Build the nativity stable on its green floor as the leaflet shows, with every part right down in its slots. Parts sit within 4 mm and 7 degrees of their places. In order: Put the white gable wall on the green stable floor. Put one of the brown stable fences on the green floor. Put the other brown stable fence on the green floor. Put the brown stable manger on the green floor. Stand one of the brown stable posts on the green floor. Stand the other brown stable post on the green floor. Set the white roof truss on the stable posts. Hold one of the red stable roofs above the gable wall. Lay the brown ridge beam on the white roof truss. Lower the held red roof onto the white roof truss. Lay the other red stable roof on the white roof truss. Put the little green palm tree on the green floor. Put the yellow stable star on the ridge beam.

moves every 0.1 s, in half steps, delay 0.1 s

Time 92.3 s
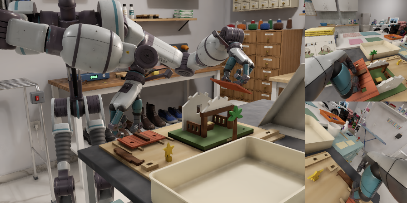C514 R482582466498600498436497423020t524529633i525587635m509554593e391501477 L579559534460587470441500581001t524458633i527429636m509444579e549554673

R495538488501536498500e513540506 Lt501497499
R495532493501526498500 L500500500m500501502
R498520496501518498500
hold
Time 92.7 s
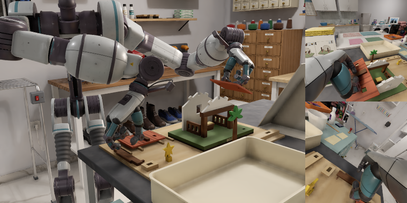C514 R481590464499600501421500439020t524529633i525587635m509554593e393508478 L579559534460587470441500581001t524459634i527429636m509445581e549554673

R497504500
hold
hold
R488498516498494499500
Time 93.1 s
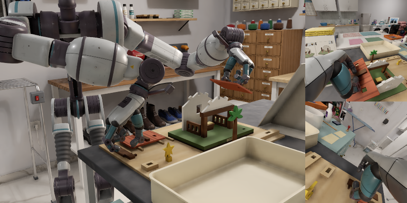C514 R480591464499600501419500441020t524529633i525587635m509554593e393509478 L579559534460587470441500581001t524459634i527429636m509445581e549554673

R474496536500486497500t500504500i500496500
R454492558502476494500t500507500i501493500e438486483
R441490573504470493500t500510500i501490500e422482479
R432492584504466490500t500499500i500499500e415482481
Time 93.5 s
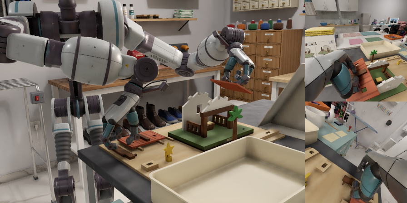C514 R474589472502600501426502432014t524534633i526582635m509554593e382506475 L579559534460586470441500581001t524459634i527429636m509445581e549554673

R430502585505468491500t500501499i500499499m500500498e418492484
R437512575505474494500t500496500i500498500m500501500e431500490
R446528562505482497500t500502500e449514495
R466536539504490498500t500503501i501496501m500500501
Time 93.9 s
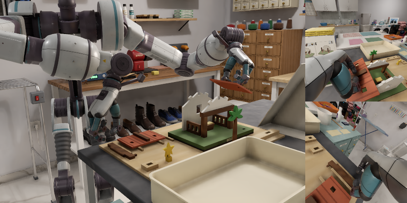C514 R461590487507600503442507419011t524535633i526579635m509554592e368506472 L579559534460586470441500581001t524459634i527429636m509445581e549554673

R485538517
R499532502t500504500i500498500
R501524498
R501514498t500503500
